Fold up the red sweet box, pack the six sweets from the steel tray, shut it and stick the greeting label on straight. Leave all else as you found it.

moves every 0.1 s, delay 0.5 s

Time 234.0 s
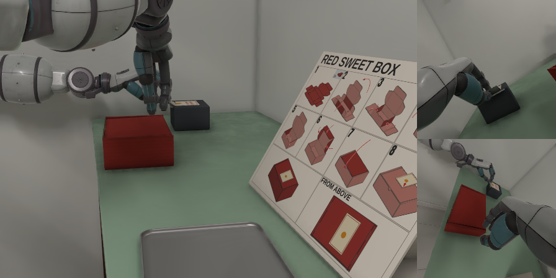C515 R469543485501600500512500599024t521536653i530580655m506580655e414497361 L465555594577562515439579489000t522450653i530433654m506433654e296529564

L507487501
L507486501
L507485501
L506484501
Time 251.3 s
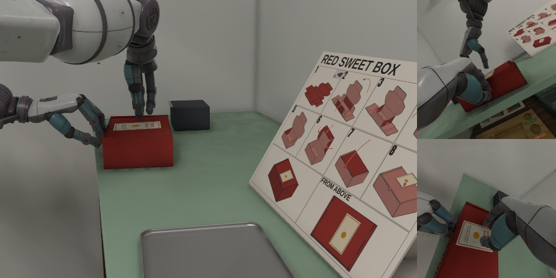C515 R456552522500600500507500600030t521533653i530583655m506583654e414501391 L431569516565574515428567483000t521450653i530435654m506437654e262555499

hold
R493500499t500502501i500497500m500497500 L484492503t500502500i500499500m500496501
R487500498t501503500i500496499m500499500 L469483506t500516501i501483502m499481502
R484500498t500501500i500498500 L468478515500502501500t500531501i501471502m500469502
R484499499t500501500m500499500 L477475523500505503500t501529500i500471500m500468500
R485501499 L484475531499507505500t500523500m501481499
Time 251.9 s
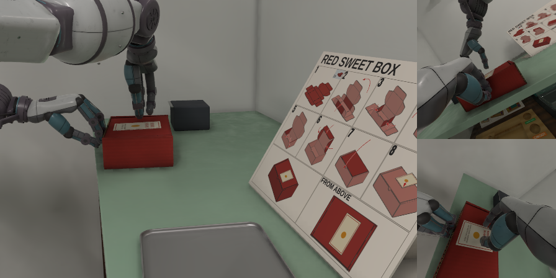C515 R456552522500600500507500600030t521533653i530583655m506583654e414501391 L431569515565574515428567483000t521450653i530435654m506437654e262555499

R486504500 L487476535499507505500t500511499i499488498m500490499e490465587
R489509499 L488475536499507505500
R492514499 L487474535499507505500
R495516499 L486475534499507505500i500499500
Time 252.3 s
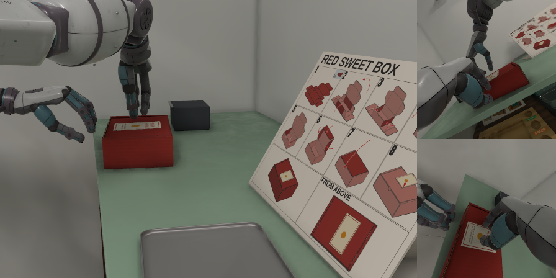C515 R452552521500600501507499600025t521535653i529580654m506582654e414503389 L421563518565575514427566483026t521466654i531419656m505418656e252552506

R498514499 L488476532499507505500
R500510500 L494485520
R500508500 L499495507
L500501501
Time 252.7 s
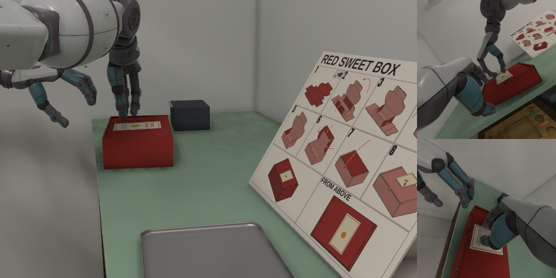C515 R446553521501600500507500600025t521536653i529580655m506580654e412505387 L415552532561579508421561491069t521487653i530398654m506398655e247538541

hold
Ri501500500
hold
L501500501500501500500
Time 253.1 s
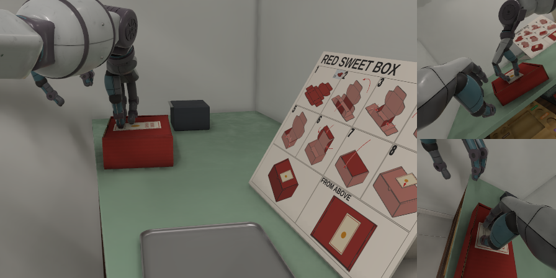C515 R445558521500600501507499600025t521535653i529580655m506580654e410507387 L409542544556583501417556497070t521488653i530397654m506397655e245518566

hold
hold
R500495500500501500500t500497500i500502499m500502500
R500482498t500494500i500504499m500504500
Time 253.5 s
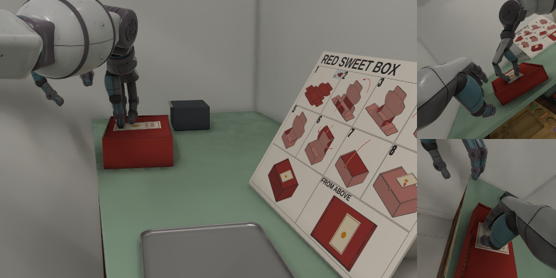C515 R445558520500600501507499600025t521536653i530580655m506580654e411507387 L409543544556583502417556497070t521488653i530397654m506397655e245517567

R501473493501503499500i500504500e507490485
R500474486501506499500t500498500i500502500
R499480474502510499500t500497500i499503500m500504500
R500481466503512499500t500494500i499506500m500507500
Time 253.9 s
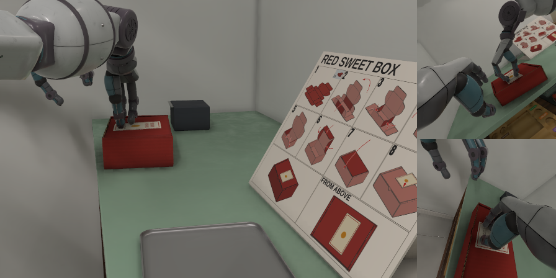C515 R445558520500600501507499600024t521537653i530581655m506580654e411507387 L409542544556583501417556498070t521488653i530397654m506397655e245517567

R500484461503514499500t500490500i500509500m500509500
R499485459503515499500t500489500i500511500m500510500
R499486458503515499500t500489500i500511500m500511500
R499486458504515499500t500491500i500509500m500509500
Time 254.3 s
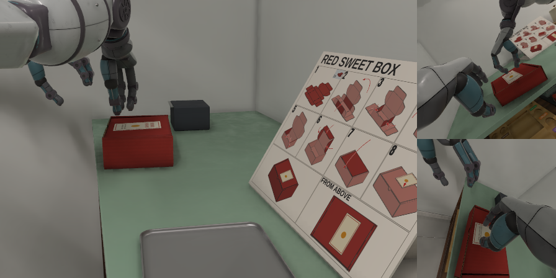C515 R445547514502600503514497599033t521531653i530585654m506584654e412504381 L409542543556583501417556498070t521488653i530397654m506397655e245517567

R500485458504516499500
R500485458503516499500
R499485459503515499500e482497460
R499487462503514498500
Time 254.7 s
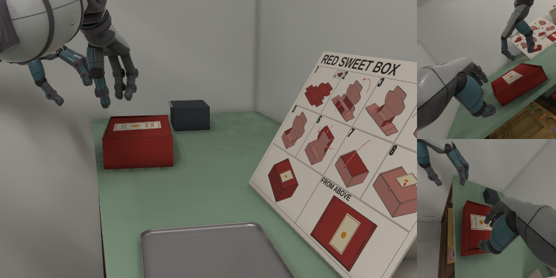C515 R445539496505600508534491593056t521520653i530596654m506596654e409506361 L409542543556583501417556498070t521488653i530397654m506397655e245517567

R500492477501509499500 L500502504
hold
R501502503
hold
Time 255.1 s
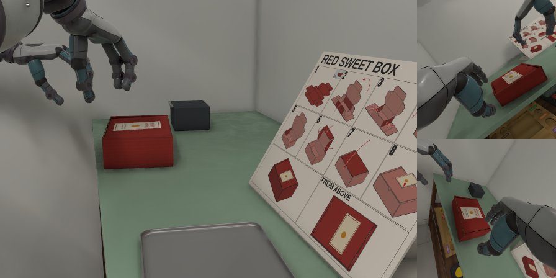C515 R445532477509599513555484582069t521513653i530603654m506603654e401508342 L409542543556583501417556498070t521488653i530397654m506397655e245517567

hold
hold
R500500505
R500500506
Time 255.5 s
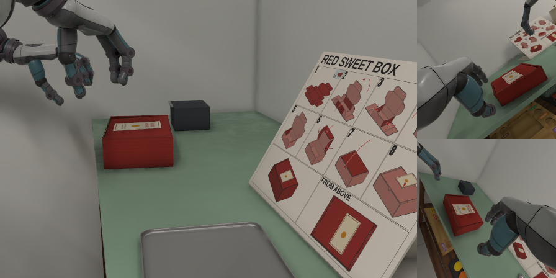C515 R445529468512598515563481575070t521513653i530603654m506603654e395507332 L409542544556583501417556498070t521488653i530397654m506397655e245517567

R500501506
hold
hold
hold
hold
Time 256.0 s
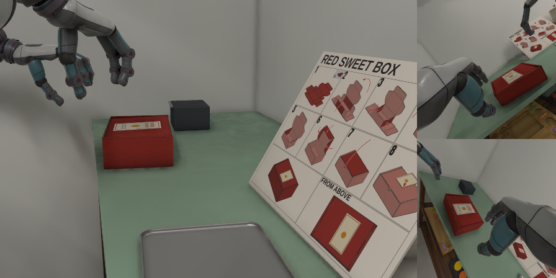C515 R445529468512598514563482575070t521513653i530603654m506603654e396507332 L409542544556583501417556498070t521488653i530397654m506397655e245517567

hold
hold
hold
hold
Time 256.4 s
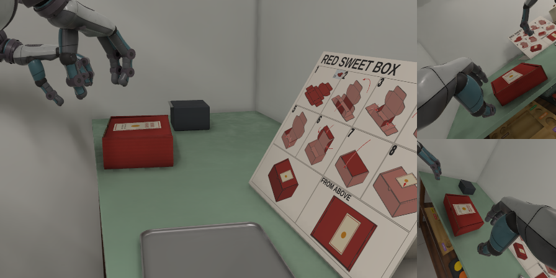C515 R445529468512598514563482575070t521513653i530603654m506603654e396507333 L409542544556583501417556498070t521488653i530397654m506397655e245517567

hold
hold
hold
hold
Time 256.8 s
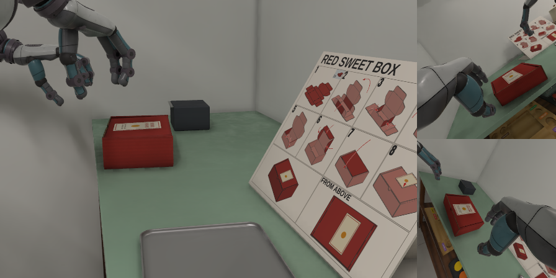C515 R445529468512598514563482575070t521513653i530603654m506603654e396507333 L409542544556583501417556498070t521488653i530397654m506397655e245517567

done
